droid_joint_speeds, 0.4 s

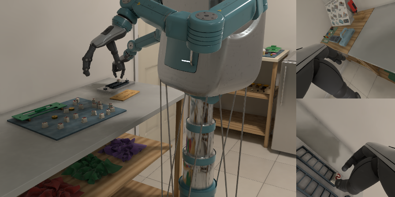R joints -48 35 56 59 74 -30 -13, -15 -772 907, 2 -2 -100, 44 -90 3, 13, tips 15 27 124, 15 66 125, 7 45 65. L joints 75 24 -74 111 41 -97 77, 470 56 1169, 0 0 -100, -100 0 0, 96, tips 15 12 123, 21 -106 124, 4 -106 125. Torso joints 479. Base. Camera 915 1009 1406, -51 -80 -31, -84 54 0

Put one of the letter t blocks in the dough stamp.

[-0.13, -0.42, 0.18, 0.88, -0.69, -0.28, 0.60, 0.85, 0.000, 0.000, 0.000, 0.000, 0.000, 0.000, 0.000, -0.003, 0.014, 0.00, 0.00, 0.00, 0.00, 0.01, 0.00, 0.00, 0.00, 0.000, 0.000, 0.000, 0.000, 0.000, 0.000, 0.000, 0.000, 0.000, -0.003, 0.000, 0.000, 0.000]
